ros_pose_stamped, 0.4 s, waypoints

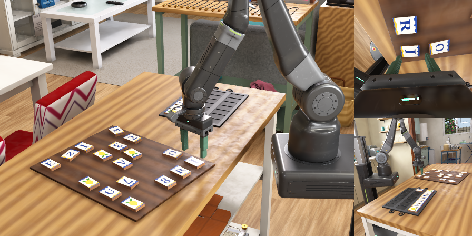R 415 -7 52, 0 -1 -100, 78 -62 0, 64. Camera 353 1395 834, 7 -90 -43, -100 -7 -2
pose: {position: {x: 0.4150, y: -0.0072, z: 0.0522}, orientation: {x: 0.900, y: 0.435, z: -0.004, w: 0.004}}
gripper: {position: 0.0636}

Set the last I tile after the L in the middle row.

pose: {position: {x: 0.4147, y: 0.0039, z: 0.0427}, orientation: {x: 0.906, y: 0.423, z: -0.001, w: 0.002}}
